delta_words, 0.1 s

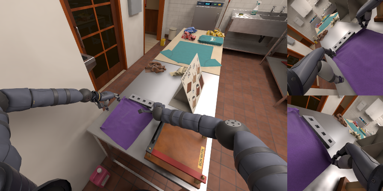R 85 671 498, 3 99 17, 13 -17 98, 0, tips 13 43 125, 20 51 126, 6 45 63, -10 43 56, -22 42 51. L -206 601 516, 10 99 12, -65 15 -74, 80, tips 15 1 125, 24 -94 125, 7 -94 125, -10 -40 66, -22 -40 59. Base. Head 14 45. Camera 695, 0 71 71, 100 0 0

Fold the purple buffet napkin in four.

R right 0 open 1t503513495i499486494m500500500r500500500l501500500 L left 2 down 5 near 33 tipnear 3 ccw 2 tipleft 1 close 1t500500500i500501500m500500500r500500500l500500500 B500500500
